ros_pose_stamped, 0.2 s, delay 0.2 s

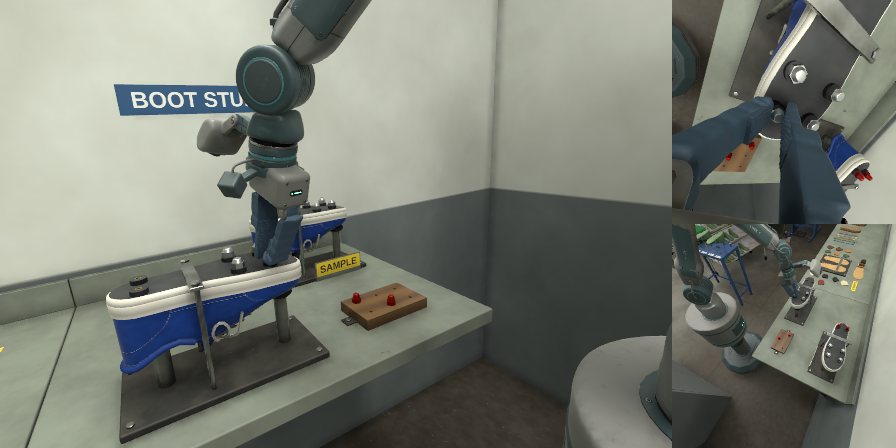R 544 178 190, 33 -1 -94, 94 0 33, 15. Camera 88 420 353, 74 -63 -25, -66 -75 -7
pose: {position: {x: 0.5441, y: 0.1778, z: 0.1897}, orientation: {x: 0.698, y: 0.697, z: 0.116, w: 0.120}}
gripper: {position: 0.0147}

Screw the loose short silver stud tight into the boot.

pose: {position: {x: 0.5433, y: 0.1741, z: 0.1892}, orientation: {x: 0.878, y: 0.450, z: 0.073, w: 0.148}}
gripper: {position: 0.0297}
